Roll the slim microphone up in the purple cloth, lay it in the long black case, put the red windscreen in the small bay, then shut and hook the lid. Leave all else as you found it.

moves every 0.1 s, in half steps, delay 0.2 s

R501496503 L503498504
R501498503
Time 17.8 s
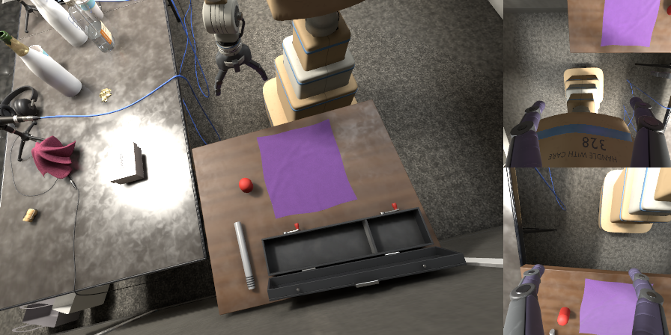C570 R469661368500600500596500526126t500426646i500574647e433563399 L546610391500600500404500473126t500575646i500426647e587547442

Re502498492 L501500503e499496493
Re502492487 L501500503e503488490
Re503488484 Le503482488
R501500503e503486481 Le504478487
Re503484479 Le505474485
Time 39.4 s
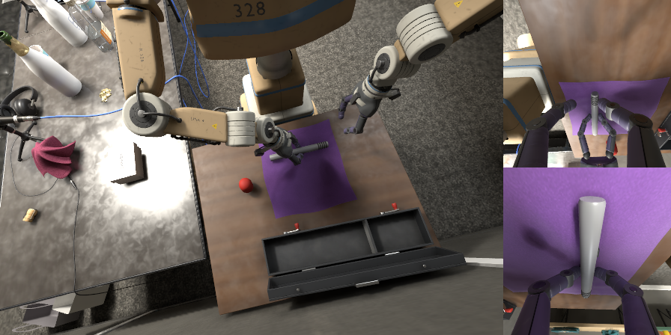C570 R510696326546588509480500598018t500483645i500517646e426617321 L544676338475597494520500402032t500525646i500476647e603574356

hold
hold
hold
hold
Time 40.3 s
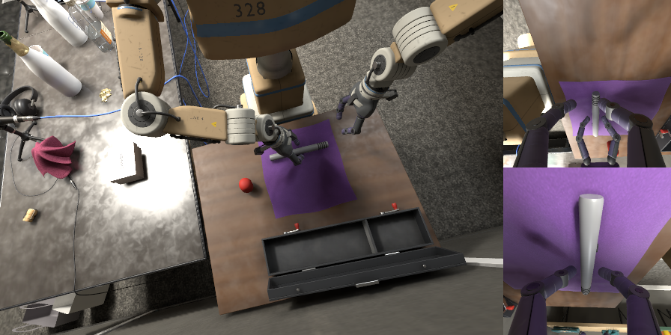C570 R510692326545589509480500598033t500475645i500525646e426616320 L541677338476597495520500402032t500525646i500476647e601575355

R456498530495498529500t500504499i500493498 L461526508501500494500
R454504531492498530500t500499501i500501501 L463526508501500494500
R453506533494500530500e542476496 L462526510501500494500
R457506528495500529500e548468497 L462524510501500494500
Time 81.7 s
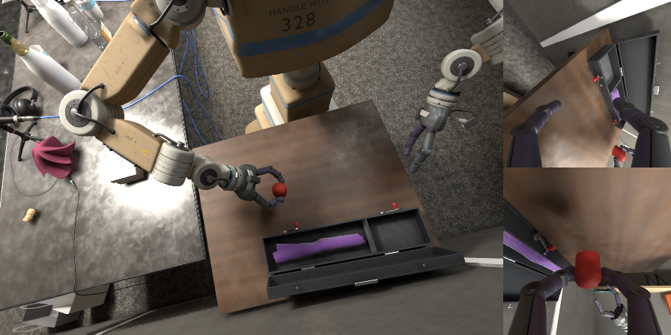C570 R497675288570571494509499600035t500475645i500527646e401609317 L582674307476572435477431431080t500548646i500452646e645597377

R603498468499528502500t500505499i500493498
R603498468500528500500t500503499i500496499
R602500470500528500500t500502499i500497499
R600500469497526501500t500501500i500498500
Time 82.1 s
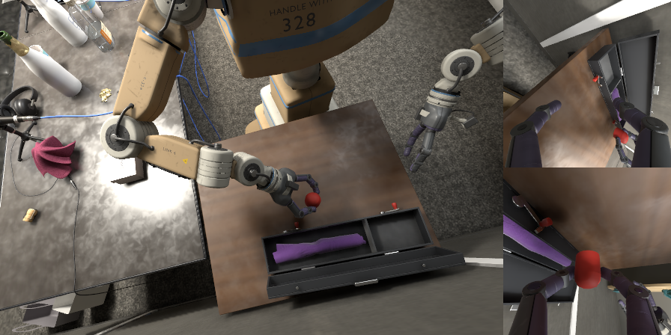C570 R520676280567571480529500596031t500477646i500524646e419619308 L582673307476572435477431431080t500548646i500452646e645597377

R602498470497528501500i500499500
R603498468499528502500t500501500
R600500469500528500500t500501500i500499500
R603498468498528499500
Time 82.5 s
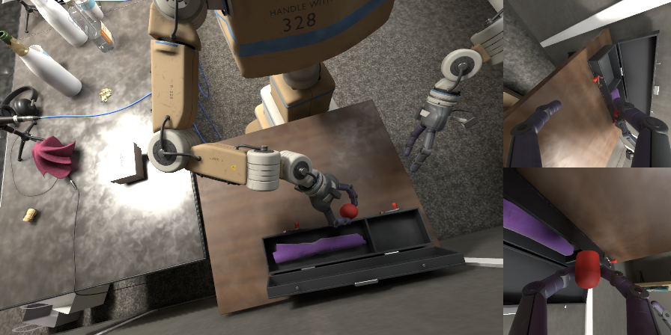C570 R542676272562571466548500588032t500476646i500525647e443625303 L582674307476572435477431431080t500548646i500452646e645597377

R600500469497528501500i500499500
R593498470497526501500
R555498482498516499500i500500499
hold
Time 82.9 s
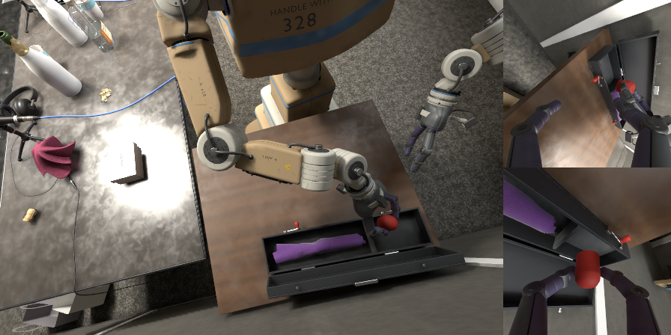C570 R565676264554571455565500576033t500476646i500525647e470624304 L582674307476572435477431431080t500548646i500452646e645597377

hold
R496498500500500500500t500500499i500499500
R497498501
hold
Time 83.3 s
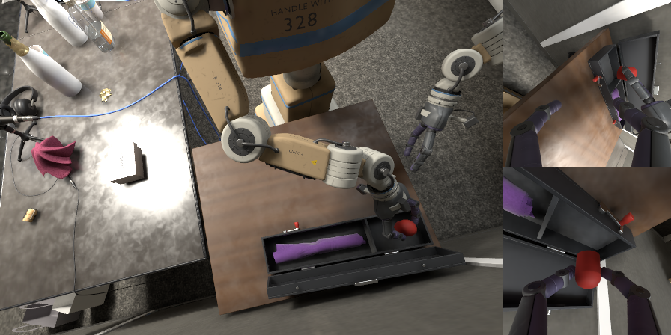C570 R572676262550571450570500571033t500476646i500526646e479623307 L582674307476572435477431431080t500548646i500452646e645597377

R496502503t500502500i500497500
R496518500t500503500i500495499
R494532499t500504500i500495499
R494538499t500502499i500496499
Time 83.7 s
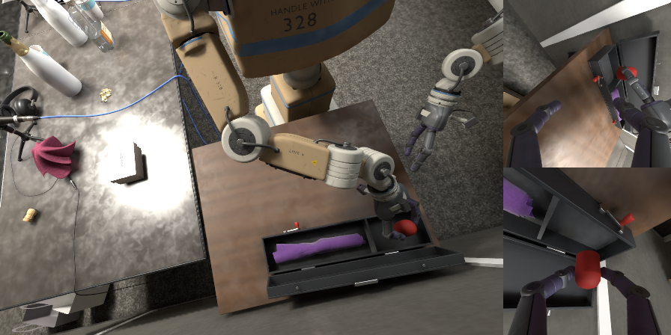C570 R572676262550571451570500571033t500476645i500526646e479623307 L582674307475572435478431431080t500548646i500452646e645597377

R494538499t500501500i500498500
R494530499
R496522500i500499500
R496520503t500501500
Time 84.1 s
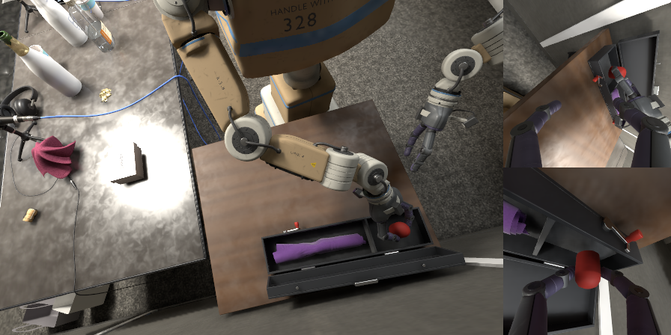C570 R572685261550571451570500571032t500477646i500525646e480625309 L582674307476572435477431431080t500548646i500452646e645597377

R496516503
R496508503t500501500i500499500
Rt500499500i500501500
Rt500497500i500503500
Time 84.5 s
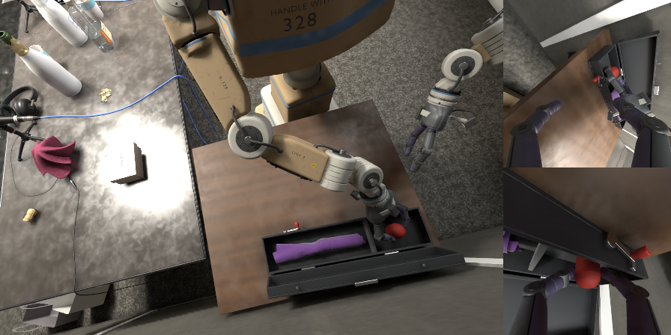C570 R571690261550571451570500571032t500476646i500525647e481627310 L582674307476572435477431431080t500548646i500452646e645597377

R497496501t500494500i500506500
Rt500491500i500508500
Ri500506500
Ri500503500
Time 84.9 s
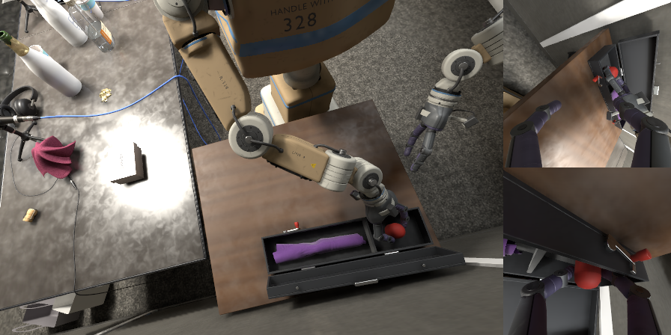C570 R571691261550571451570500571038t500473646i500528647e481627310 L582674307476572435477431431080t500548646i500452646e645597377

hold
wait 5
R493496501
hold
hold
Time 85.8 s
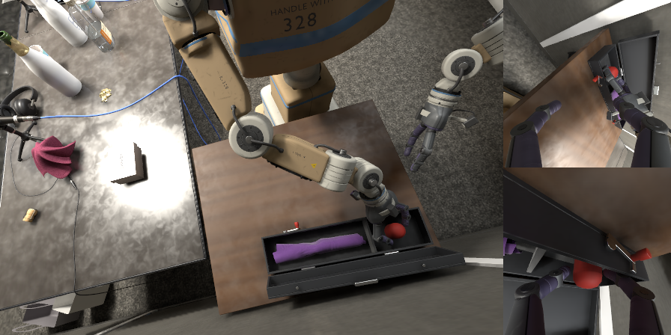C570 R571691261550571451570500571050t500466646i500533647e481627310 L582674307476572435477431431080t500548646i500452646e645597377

hold
R499468502 L496500485493500501500
R497438501 L495504469485500504500
R494426499e489472477 L495504464482500505500
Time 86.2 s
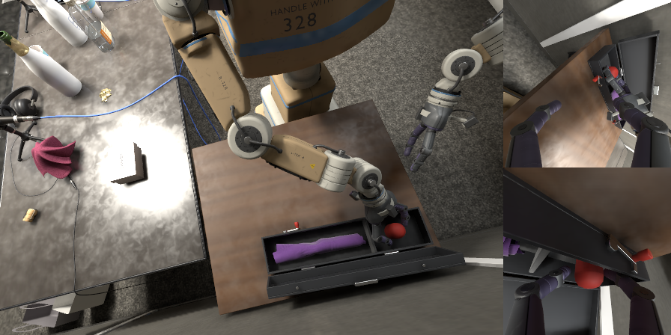C570 R571690261550571451570500571050t500466646i500533647e481627310 L582674307476572435477431431080t500548646i500452646e645597377

R487426496t500506500i500494500 L495504464483500503500
R467430482504498502500t500502500i500498500 L495504464483500503500
R444436468508496502500t500505499i500492499 L496502467483502503500
R427440458512496503500t500505500i500495500 L496500480
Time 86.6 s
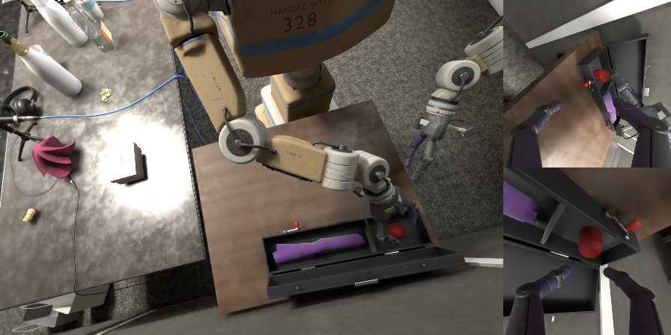C570 R570676261550571450570500571048t500467646i500532647e477622306 L581675299474564428479423440080t500548646i500452646e644604377

R420444454512496503500i500495500 L498498495495500502500
R418446453512494503500t500504500i500496500
R418448453512494503500t500502500 L498498504
R418450453513496504500t500505498i500493498
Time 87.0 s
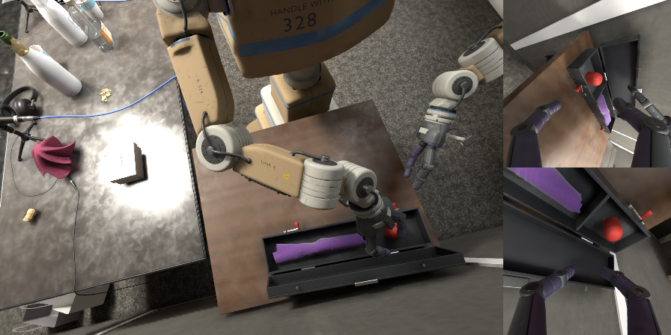C570 R556664252550575457568497573036t500474646i500526646e467617300 L581675294472557423480418446080t500548646i500452646e643607377

R423452458513496504500t500502500i500498500
R453470477t500504499i500494499
R481486493t500500501i500500501
R497496501500500500500t500499501i500502501
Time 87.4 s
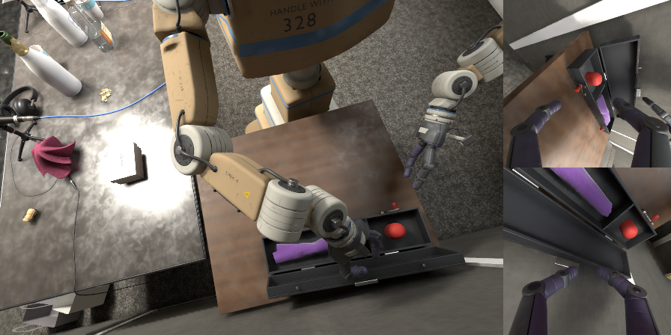C570 R539653242550579465566491575026t500478645i500520645e459607295 L581675294472557423481418446080t500548646i500452646e643608377

hold
R500500500
R506504483
R512510466
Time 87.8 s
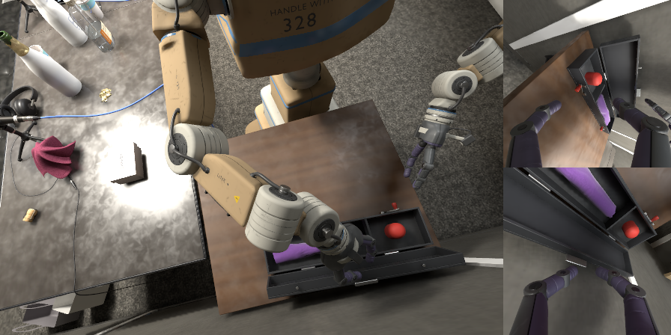C570 R537652241550580466565491575027t500478646i500521646e458606294 L581675294472557423481418446080t500548646i500452646e643608377

R510516465500500500500
R506522474
R503524490
R497524505
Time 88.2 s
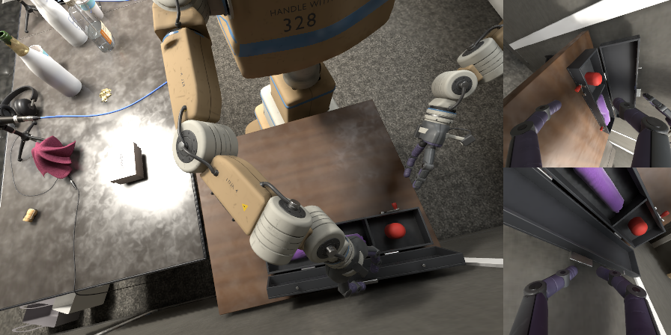C570 R539655235550580467565490575028t500477646i500522647e464603294 L581675294472557423481418446080t500548646i500452646e643608377

R495510520492500503500
R493498532485500508500
R490492548479502512500
R489492559474502516500
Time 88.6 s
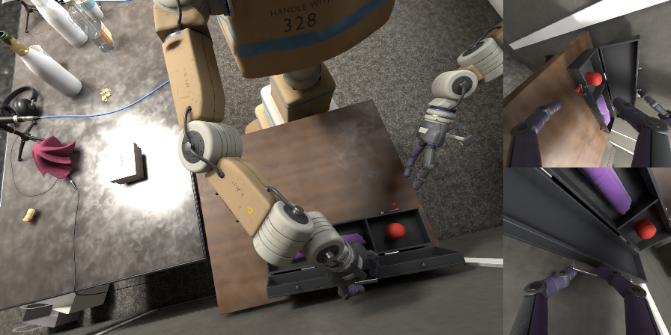C570 R539660234549580465565493576028t500477646i500522647e464606295 L581675294472557423481418446080t500548646i500452646e643608377

R491498564472500522500
R492504567472498526500t500501499
R494510568471490528500
R495518564469482527500
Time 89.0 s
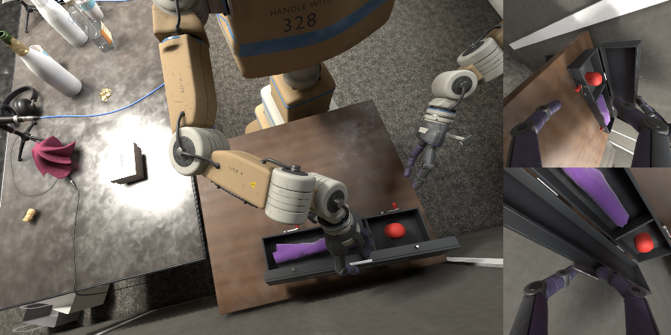C570 R537659245539577450565515574028t500477646i500522647e458612296 L581675295472557423481418446080t500548646i500452646e643608377

R496528558471474528500t500501500
R494534553473470529500t500499500i500502500
R495538542481472524500
R496540536486476520500t500498500i500502500 L498498499
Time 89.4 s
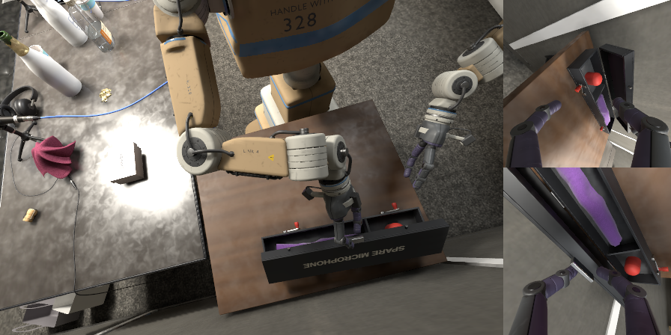C570 R536663259531571437550544575028t500477646i500522647e459616298 L581675294472557423481418446080t500548646i500452646e643608377

R498540528489480517500 L493504488
R498540523492484516500 L487510476
R499536515493486514500 L487510472
R499530511495486511500 L487510472501498498500
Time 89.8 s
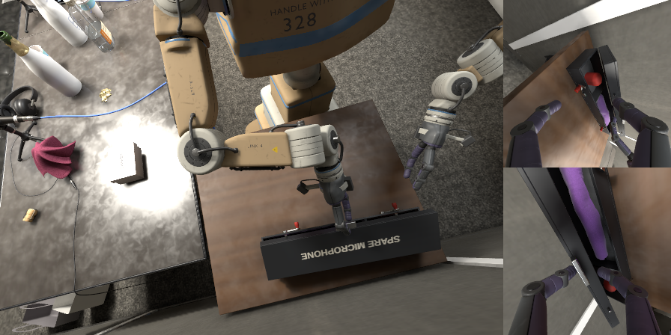C570 R536672266531568434527560575032t500476646i500524647e458618299 L581676293472557423481418446080t500548646i500452646e642608376

R500522509496488509500 L487510472
R499518506496492507500 L487512472
R500512504498496504500 L487512472
R499508502499498502500 L488510474
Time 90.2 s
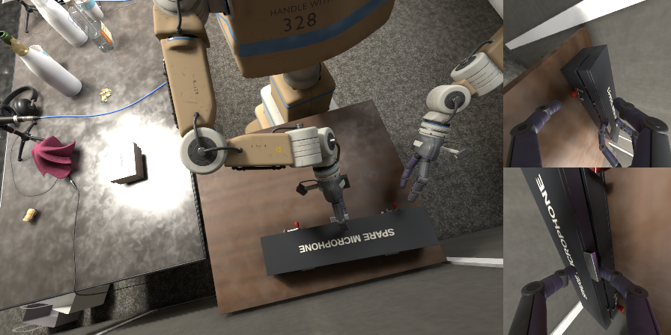C570 R536680269531568434513566574032t500475646i500524647e459617298 L578679286473558423480418446080t500548646i500452646e638610371

R499504502499498502500 L492504485
hold
hold
hold
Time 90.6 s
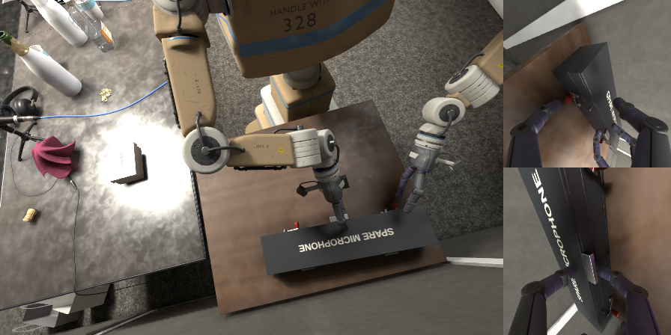C570 R536683269531568434510567574032t500475646i500524647e460617298 L576682281473558423480418446080t500548646i500452646e633612367

hold
L503508490
L504518478
L500518478
L496512485
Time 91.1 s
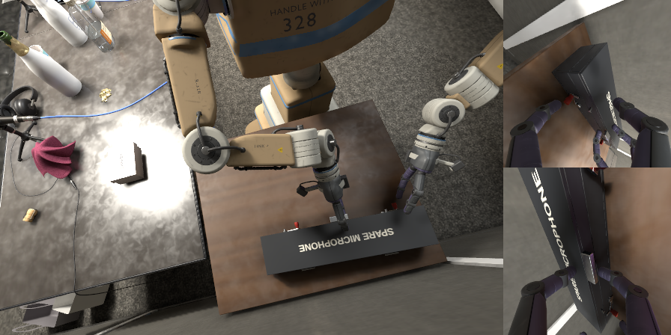C570 R536683269531568434510567574032t500475646i500524647e460617298 L576683280473558423480418446080t500548646i500452646e633613366

L485504490
L476498495
L483486498
L495474502
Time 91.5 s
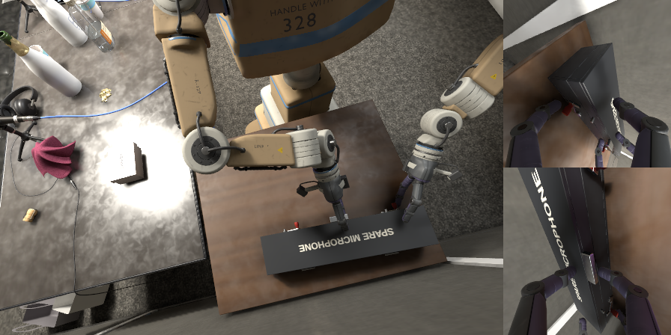C570 R536683269531568434510567574032t500475646i500524647e460617298 L575686276473558423480418446080t500548646i500452646e629615364

L497466501
L493466501i500503500e503478490
L487468500i500504500
L483472498i500505500
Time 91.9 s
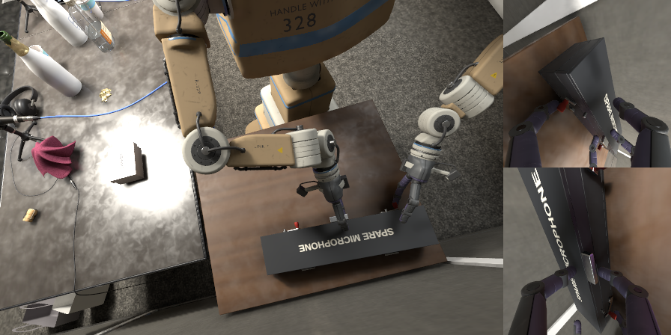C570 R536683269531568434510567574032t500475646i500524647e460617298 L573682275473558423480418446083t500548646i500449646e629613363

L481474497
L480478499i500506501
L482484500
L485490499i500506501
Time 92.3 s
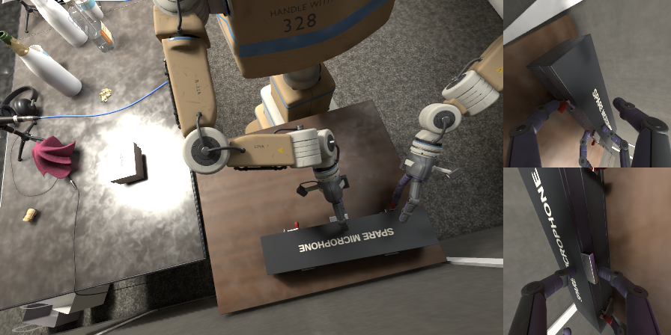C570 R536683269531568434510567574032t500475646i500524647e460617298 L570677275473558423480418446082t500548646i500449646e629610361

L491494500
Li500506500
hold
hold
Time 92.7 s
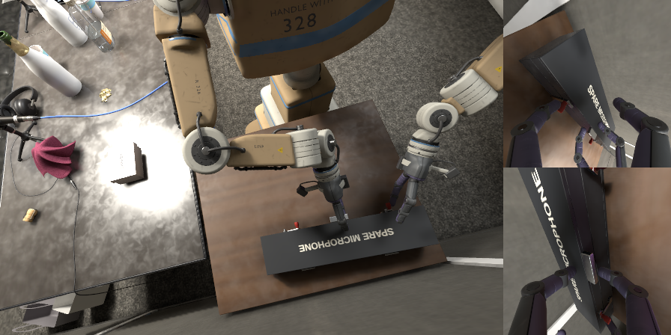C570 R536683269531568434510567574032t500475646i500524647e460617298 L568675274473558423480418446081t500548646i500451647e628609360

R492492516e500500500 L498482513i500507500
R485488531501502498500t500494500i500506500e494510504 L499466520
R472488531505514489500t500491500i500509500 L489454508
R460490523508530479500 L478450491i500500499
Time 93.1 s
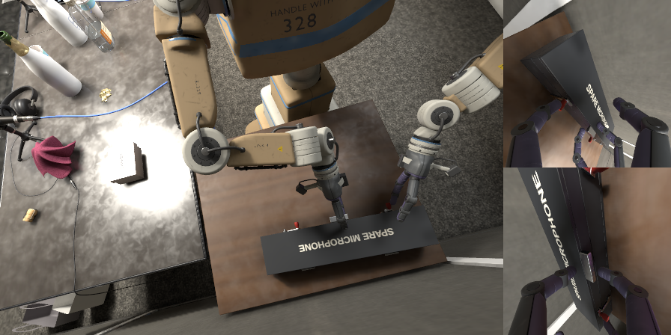C570 R535682271532568434510567574033t500475646i500524647e459617298 L568673276473558423480418446079t500548646i500453647e629608361

R450494511512542470500 L457464470i500496500
R443498503515550465500 L444482455
R442498501515552461500 L438494450
R441498502515554461500 L438498450i500498500
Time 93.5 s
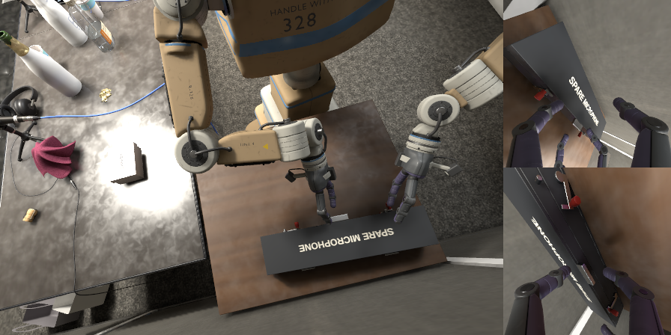C570 R526681275527568432539557573050t500467646i500533647e452626303 L561665272473558423480418446078t500549646i500454647e627604357

R443502503514552462500 L447506458
R444508501512552461500t500494500i500506500 L459516469
R448518497509548462500 L481524484
R449532495509546464500 L495526497
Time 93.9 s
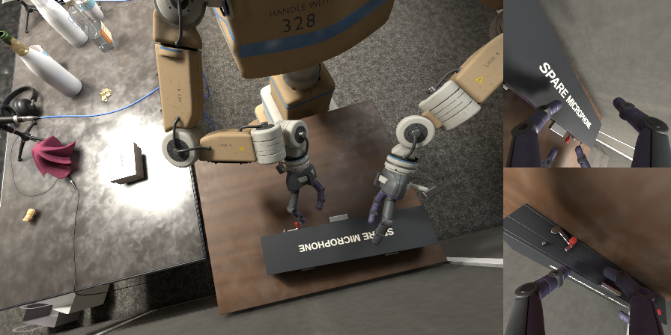C570 R513682275520569431578531554051t500466646i500533647e441636311 L549666261473558423480418446080t500548646i500452647e612605349

R450536493505542467500 L501516503
R452536494504538469500
R470522497503522481500
R488508501503508495500
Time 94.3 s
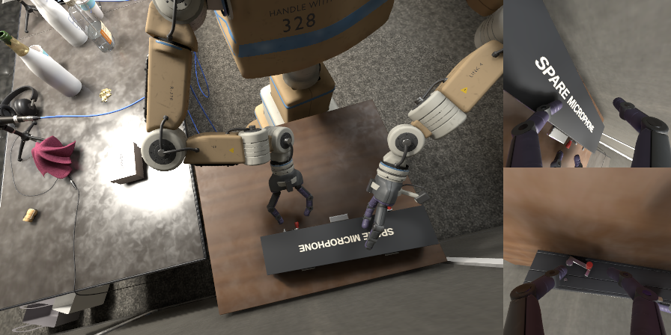C570 R502689273515568428597505525061t500461646i500539647e433626306 L547670260473558423480418446078t500548646i500454647e607609348

Li500497500
Li500496500
R500500500
R502510492 Li500495500
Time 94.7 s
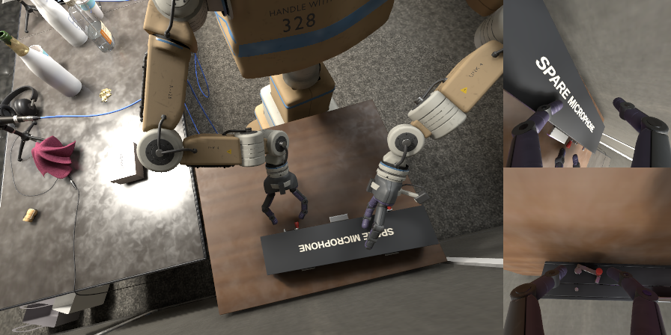C570 R499691272513568428598499518061t500461646i500539647e432622303 L547670260473558423480418446077t500548646i500454647e607609348

R503520484
R503518479 Li500494500
R497512483
R485504490 Li500493500
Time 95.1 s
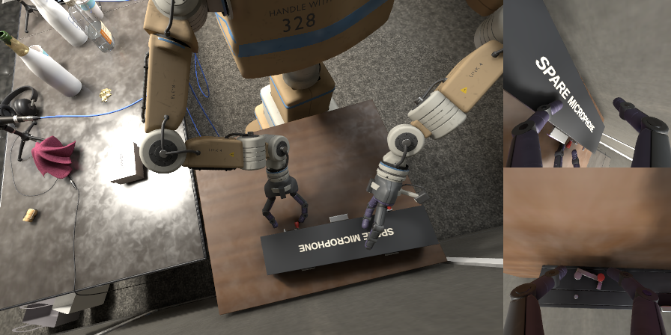C570 R499695269513568428598500518061t500461646i500539647e434620302 L547670260473558423480418446078t500548646i500454647e607609348

R476498495
R483486498
R496474500 Li500493500
R497468501 Li500492499
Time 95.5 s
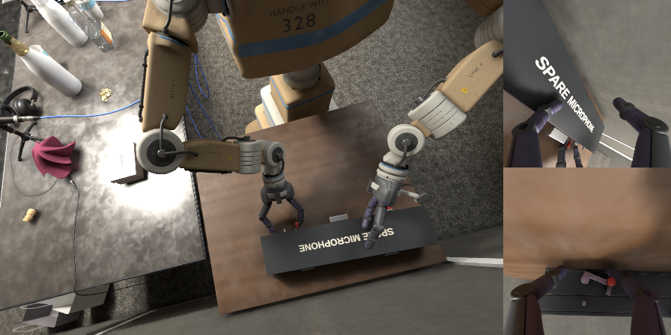C570 R496696267514568428598500518064t500461646i500541647e434617300 L547670260473558423480418446078t500548646i500454647e607609348

R495468502i500497499
R488468501 Li500492499
R487470500i500496499 L503500504
R485474499i500497500 Li500492500
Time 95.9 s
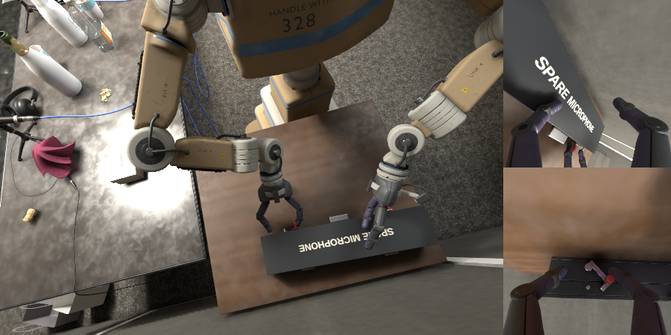C570 R495690267513568428598500518063t500461646i500541647e430618302 L547670260473558423480418446079t500548646i500453646e607609348

R483478498i500497500 Li500491500
R485484499i500496500e489486499
R489490499e495488497
R495494502i500495500
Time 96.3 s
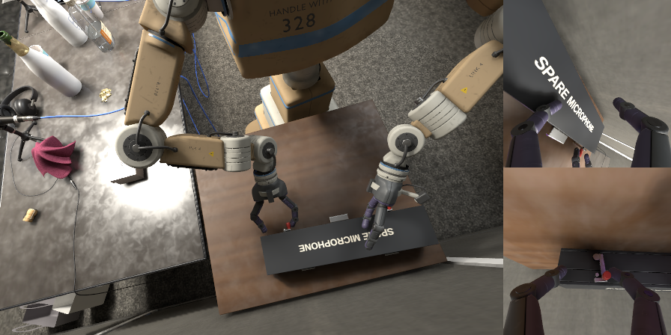C570 R491685266513568428598500518064t500461646i500541647e424618304 L547670260473558423480418446079t500548646i500453647e607609348

hold
Ri500492499 Li500491499
hold
Ri500491499
Ri500490499e516482486 Li500490499
R499496502e531466473
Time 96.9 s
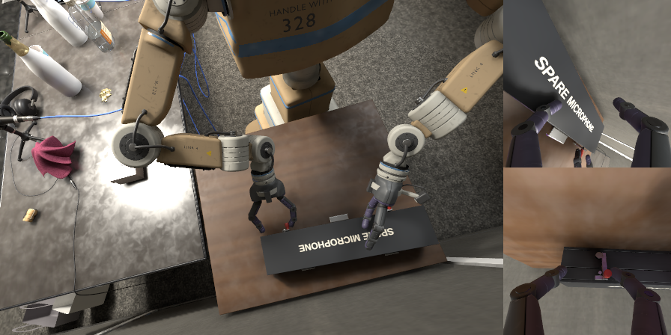C570 R490685266514568428598500518065t500461646i500543647e423616304 L547670260473558423481418446079t500548646i500453647e607609348

Ri500489499e537462469
Re541460471
Ri500489498e547456472
Ri500488498e555452474
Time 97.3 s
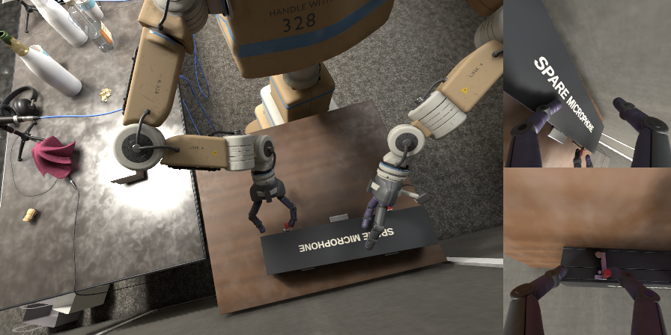C570 R491685266514568428598499519064t500461646i500542647e428610300 L547670260473558423481418446079t500548646i500453646e607609348

Re560450478
R500494513e544480488 L504484506
R506488529504502502500i500488498e529520501 L504464511
R499480539520500505500e511504501 L505456531i500496500
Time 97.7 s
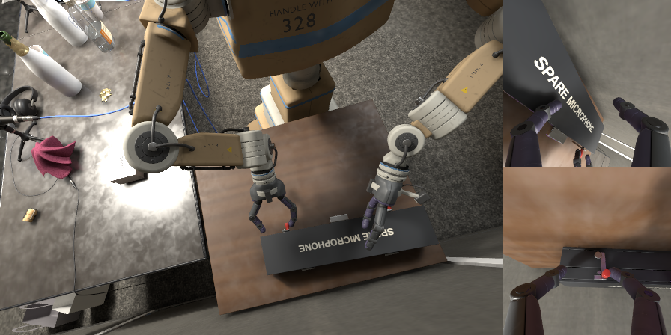C570 R491685266514568428598499519064t500461646i500541647e439601294 L547670260473558423481418446079t500548646i500452646e607609348

R483470539534500508500i500494500e490458493 L510462558i500505501
R473464538544502510500i500505501e474428494 L516468577i500507501e555480520
R471464537548502510500i500508501e463428502 L518470582i500507500
R472466535548500510500i500508501e461438508 L517474584i500504500
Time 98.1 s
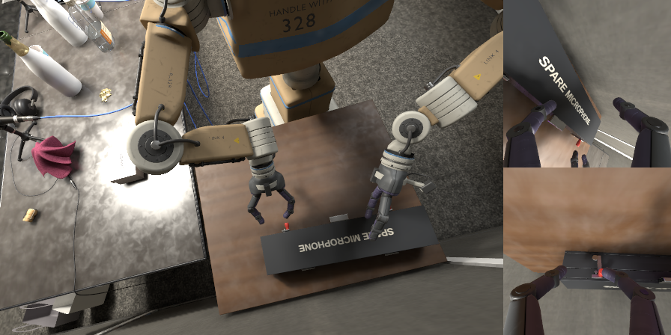C570 R489681273512577438598499519053t500461646i500530645e441599294 L548663266473558423480418446087t500548646i500445646e614605350

R473468533548500510500e470444507 L516476581
R484476523535500506500e484460506 L510482556
R497488512e497484501 L505492522
Re503498499
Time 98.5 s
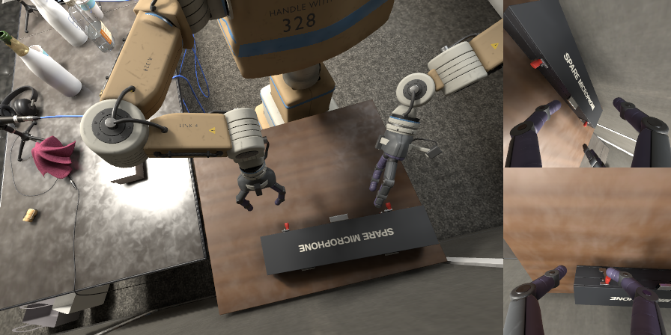C570 R482675281505595468598500518061t500461646i500538646e433585294 L552657284473557423480418446080t500548646i500452647e625601355

hold
hold
hold
hold
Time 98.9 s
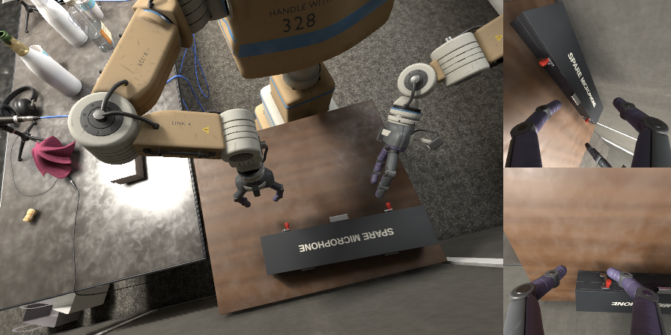C570 R482674282505597474598500518062t500461646i500539646e432582295 L552657286473558423480418446080t500548646i500452647e626601356

hold
hold
hold
hold
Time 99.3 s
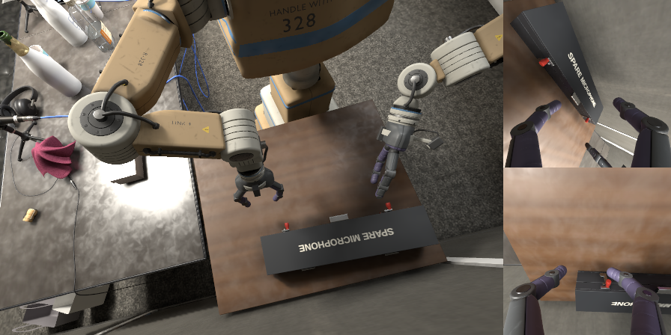C570 R482674282505597474598500518062t500461646i500539646e432582295 L552657286473558423480418446080t500548646i500452647e626601356

hold
hold
hold
hold
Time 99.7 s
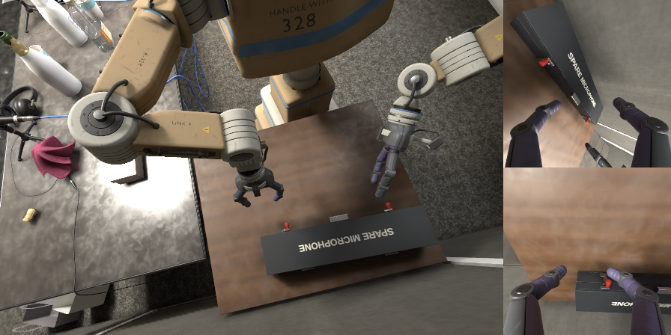C570 R482674282505597474598500518062t500461646i500539646e432582295 L552657286473558423480418446080t500548646i500452647e626601356

done
